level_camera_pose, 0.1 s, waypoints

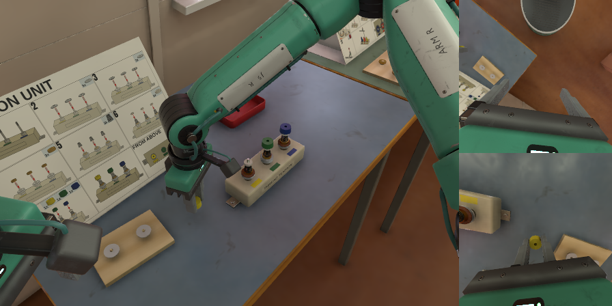R -89 582 468, -1 100 -1, -36 -1 -93, 24. L -187 329 123, 0 100 0, -24 0 -97, 110. Base. Camera 636, -2 69 72, 100 3 0
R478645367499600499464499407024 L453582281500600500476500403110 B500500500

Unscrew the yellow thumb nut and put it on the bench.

R478654367499600500465500406015
